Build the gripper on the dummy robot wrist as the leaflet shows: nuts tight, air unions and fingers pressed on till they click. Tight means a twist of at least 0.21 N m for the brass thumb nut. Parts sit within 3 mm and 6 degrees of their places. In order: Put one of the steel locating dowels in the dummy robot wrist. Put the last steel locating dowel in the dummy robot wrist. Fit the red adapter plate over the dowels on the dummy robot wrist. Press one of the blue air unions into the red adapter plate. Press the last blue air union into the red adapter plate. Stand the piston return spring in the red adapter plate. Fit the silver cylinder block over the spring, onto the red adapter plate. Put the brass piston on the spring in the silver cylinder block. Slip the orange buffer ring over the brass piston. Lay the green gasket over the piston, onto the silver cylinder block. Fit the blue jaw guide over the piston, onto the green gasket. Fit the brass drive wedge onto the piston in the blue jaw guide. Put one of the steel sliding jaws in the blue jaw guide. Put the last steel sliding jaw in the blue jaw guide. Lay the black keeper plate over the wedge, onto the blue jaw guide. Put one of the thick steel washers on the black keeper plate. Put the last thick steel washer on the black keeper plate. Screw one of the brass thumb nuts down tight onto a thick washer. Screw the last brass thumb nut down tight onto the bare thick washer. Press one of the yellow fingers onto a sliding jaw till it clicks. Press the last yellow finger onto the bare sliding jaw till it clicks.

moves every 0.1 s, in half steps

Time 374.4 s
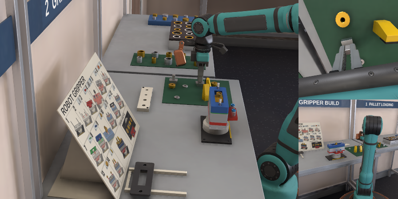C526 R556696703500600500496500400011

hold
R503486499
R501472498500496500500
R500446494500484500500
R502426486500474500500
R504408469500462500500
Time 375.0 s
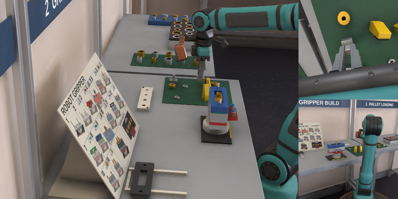C526 R556688701500600500504500400011

R506398455500456500500
R507398436500452500500
R508402423500450500500
R509412411500448500500
R509422402498448499500
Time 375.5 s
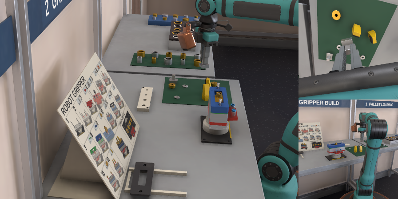C526 R557669688500600501537501407011

R510430394498448499500
R510440389497450501500
R511446385497450501500
R510454383497450501500
R511462381498448499500
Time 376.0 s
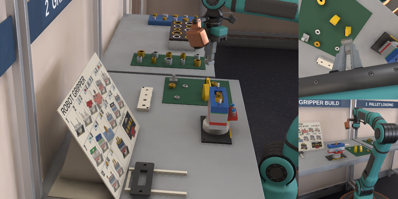C526 R558658666499600501567501425011

R510468378498448499500
R511474376498448499500
R510480374498450499500
R510486374498450499500
R510492374498450499500
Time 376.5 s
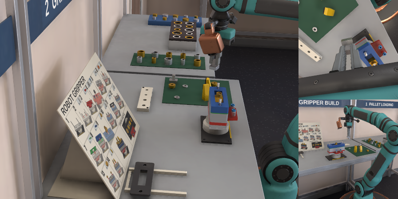C526 R560654641500600501588501453011

R510502374497448501500
R510512378496448500500
R509528391496452498500
R508540408498458499500
R505544437498468499500
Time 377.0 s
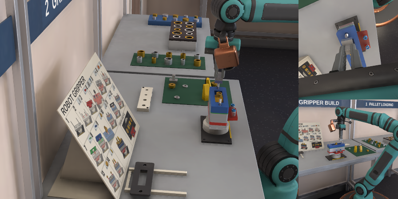C526 R561658620499600501599501484011

R503538462498478499500
R501526483498488499500
hold
hold
hold
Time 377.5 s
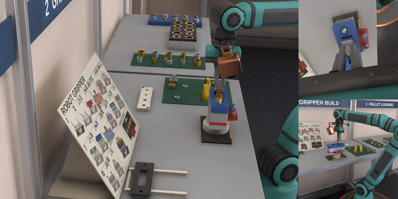C526 R561662616500600500600500492011

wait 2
R502502501
R502504501
R502508501
R500510500
R500512500
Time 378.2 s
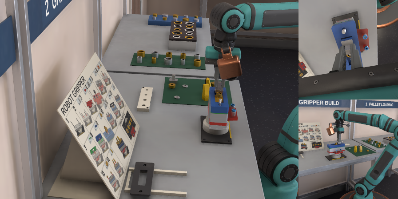C526 R561664616500600500600500492011

R500512500
R502512501
R502512501
R502512501
R500512500
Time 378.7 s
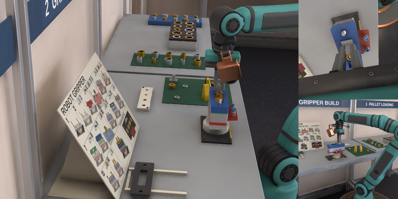C526 R561667616500600500600500492011

R500510500
R500508500
hold
R503502499
hold
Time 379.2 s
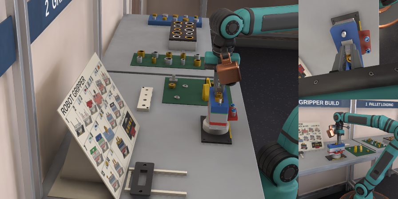C526 R561668616500600500600500492011

hold
hold
R500500500500498500510
R500500500500498500508
hold
R502500501500500500500
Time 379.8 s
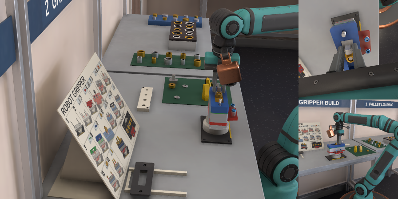C526 R561668616500600500600500492019

hold
hold
R501486498
R500472500
R499452508500506500500
R494438519500516500500
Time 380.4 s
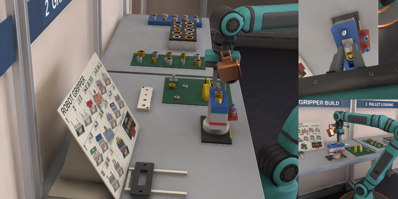C526 R561665617500600500600500492019

R485436546500528500500
R474442573500540500506
R465458598500546500500
R463474610502550501500
R460486616502550501500
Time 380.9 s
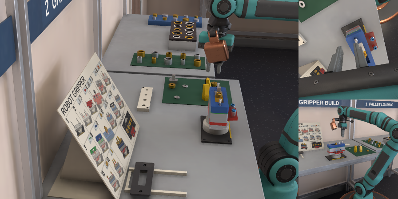C526 R556655630500600499594500467025

R459496617502552501500
R459504619502552501500
R459510619503552499500
R459514619503550499500
R459516619503550499500
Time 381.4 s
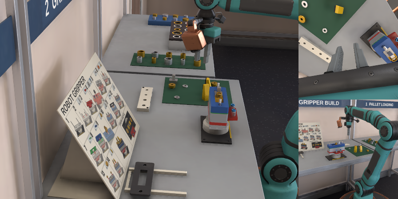C526 R548656653500600499577499436025

R459520619502550501500
R459524617504550502500
R460530616502550501500
R460534616503550499500
R461540614502552501500
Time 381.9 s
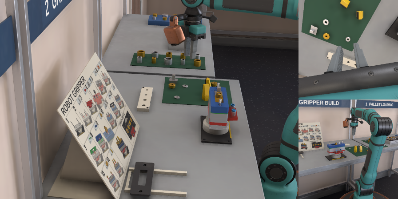C526 R540661676500600499551499414025

R462546612502552501500
R464554606502552501500
R466562603503550499500
R469572595503550499500
R470580587503550499500
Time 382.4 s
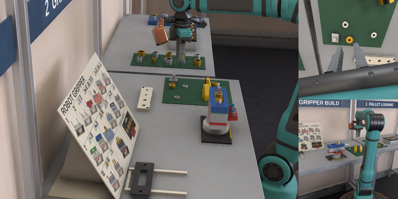C526 R532672697500600499518499402025

R478586569502546501500
R483584551502542501500
R492570529502532501500
R496552514502522501500
R500528504502512501500
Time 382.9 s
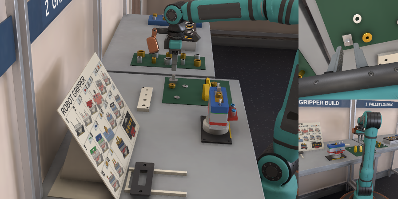C526 R529687708500600500491500400025

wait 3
R501498498
hold
hold
R501506498
R501514498
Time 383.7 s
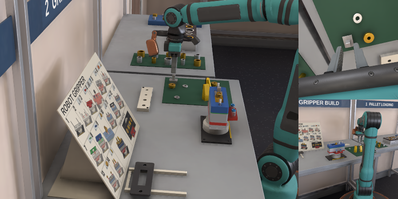C526 R529689708500600500489500401025

R501528498
R503534499
R503536499
R503530499
hold
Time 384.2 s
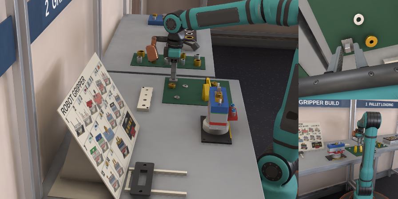C526 R529695708500600500489500401025

hold
R503502499
R503500499500500500475
hold
hold
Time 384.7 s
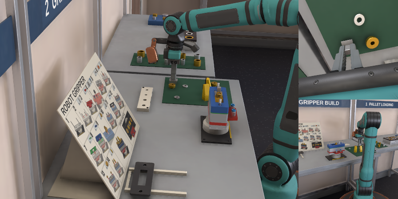C526 R529697708500600500489500401011

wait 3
R501486498
R501472498
R501442498
R503418497500496500500
R507396483500482500500
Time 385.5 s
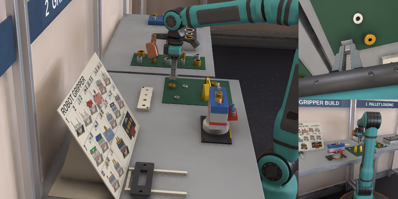C526 R528690708500600500489500401011

R513390464500468500500
R520394437500458500500
R527406416500452500500
R533422401500450500500
R537432392500450500500
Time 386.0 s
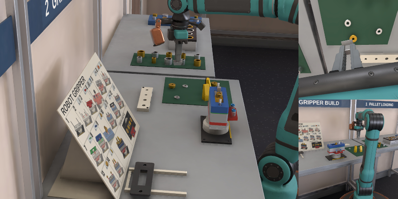C526 R532671696500600501516501401011

R537444385498450499500
R539450382498452499500
R540458380498450499500
R540464380497450501500
R540468378497450501500
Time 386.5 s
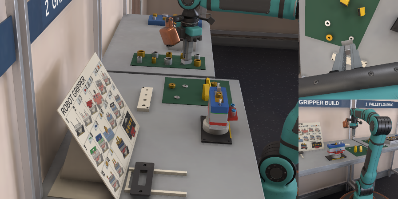C526 R539661673500600501548501413011

R538472377497450501500
R539476375498450499500
R539480375498450499500
R542484374498450499500
R542486374498452499500
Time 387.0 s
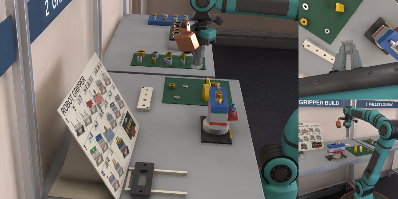C526 R545657651500600501573501432011

R542490374498452499500
R540492374498450499500
R540496374498450499500
R540498374498450499500
R540502374498450499500
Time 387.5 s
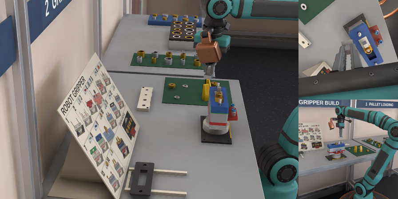C526 R554655624500600501593501463011

R538506377498452499500
R534520393498456499500
R527532414496466498500
R519538445496478498500
R511538470
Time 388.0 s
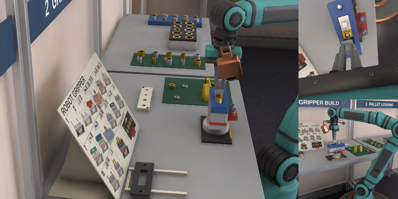C526 R560659604500600501600500490011

R505526489
hold
hold
hold
hold
R500500500502500501500
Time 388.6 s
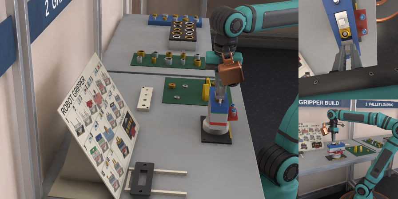C526 R560663602500600500600500492011

R500504500
R500506500504500502500
R500508500
R502510501
R503512499
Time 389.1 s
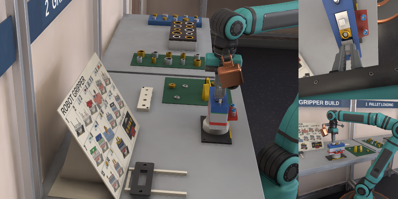C526 R560665602500600502600500492011

R503512499
R503512499
R502510501
R502512501
R500510500
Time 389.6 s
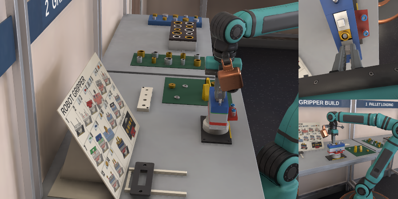C526 R560667602500600502600500492011

R500510500
R500506500
R502504501
hold
hold
R502500501500500500510
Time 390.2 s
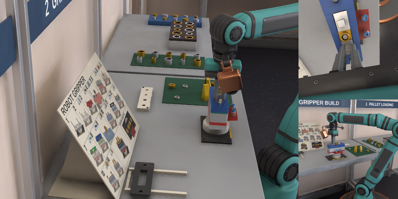C526 R560669602499600501600501492011

R502500501500500500508
hold
hold
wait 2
R503488499
R501474498
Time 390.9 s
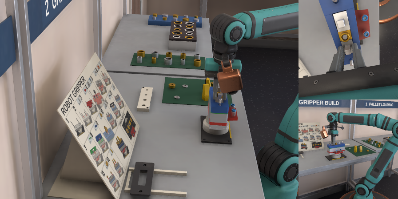C526 R560668602500600501600501492019

R496454494
R485442483
R463452454
R437470424500500500540
R418490401500500500540
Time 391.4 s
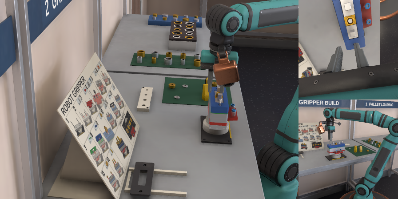C526 R553660595499600501600501492038

R409500390500500500540
R407504390498500499521
R407506390
R407510390
R409516390
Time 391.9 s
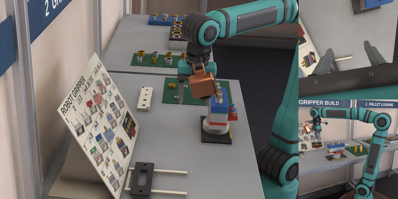C526 R536661575500600501600500491070

R409522390
R411528391
R410534393
R414542395
R414550399
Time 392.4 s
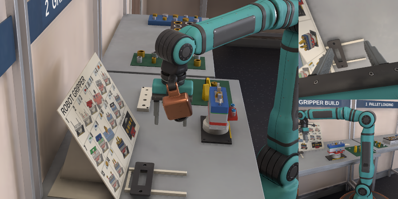C526 R516668552500600501600500492070

R417558402
R421570408
R429582416497500501500
R442590430
R456590449
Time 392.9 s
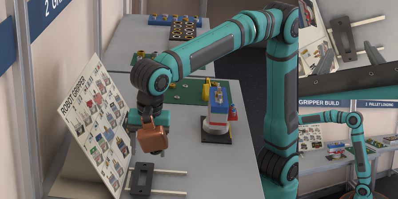C526 R501683534500600501600500491070

R474574469
R488554486
R497532497
hold
hold
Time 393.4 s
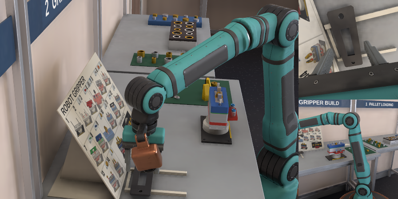C526 R499693531500600500600500491070

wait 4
R501496503
hold
hold
R502502505
R502510505
R502520505
R503528503
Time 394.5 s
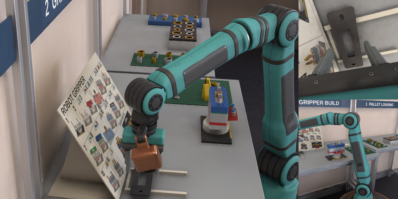C526 R498694532500600500600500491070

R502530501
R502524501
R502514501
hold
hold
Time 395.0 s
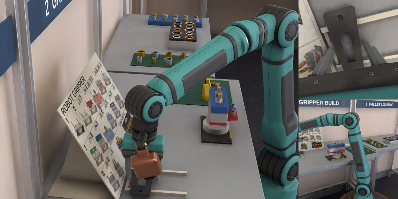C526 R499699532500600500600500491070

R501498503
R501498503500500500460
R501498503500500500460
R501498503500500500460
R501498503500500500490
R501498503500500500490
R501498503500500500490
hold
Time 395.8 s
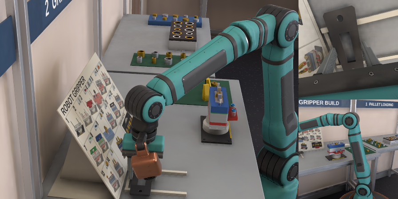C526 R498699532500600500600500491055

hold
R502498501
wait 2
R501484503
R502468505
R506438511
R515414521
R529396538
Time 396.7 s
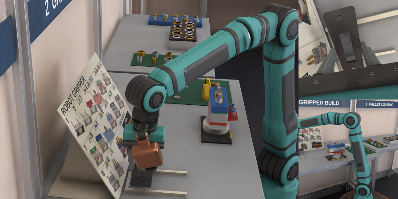C526 R499690534500600500600500492055

R545390558
R560394575
R569402588
R576416597
R582428604
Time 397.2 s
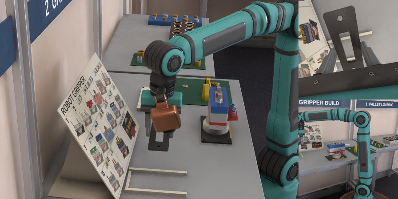C526 R512671549500600500600500492055

R585440607
R586446610
R587456613
R589462613
R590468616
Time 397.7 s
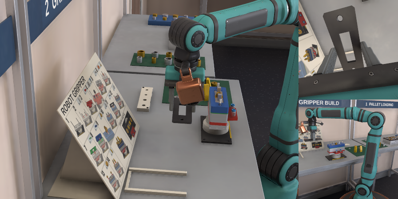C526 R529662570500600500600500491055

R592474617
R592480617
R592486617
R592492617
R590496616
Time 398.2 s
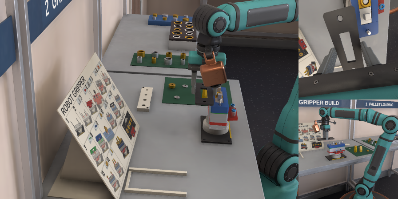C526 R547659593500600500600500492055

R585502607
R577506595
R559510572
R540512549
R521508526
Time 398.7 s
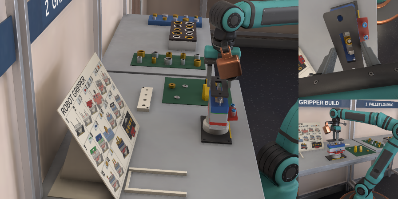C526 R560661609500600500600500491055

R510506513
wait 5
R501498498
hold
hold
R501500498
R502504496
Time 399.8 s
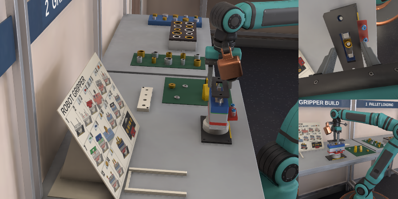C526 R560661610500600500600500491055

R502508496
R503510499
R503512499
R502512501
R500514500
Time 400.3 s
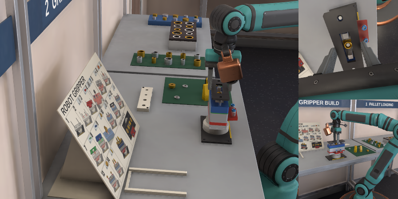C526 R560664609500600500600500491055

R500514500
R500514500
R503512499
R502512501
R502512501
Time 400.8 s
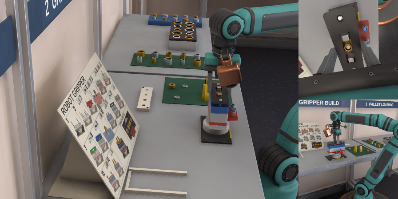C526 R560667609500600500600500491055

R502512501
R503512499
R503510499
hold
hold
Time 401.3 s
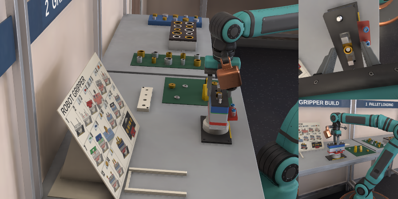C526 R560669609500600500600500491055

R500500500
hold
hold
R500500500500500500510
R500500500500500500509
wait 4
R502488501
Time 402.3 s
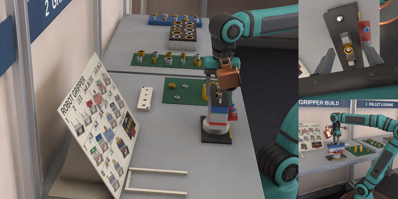C526 R560669609500600500600500491064

R499474502
R492452518
R481438540500500500472
R465442574
R451458601
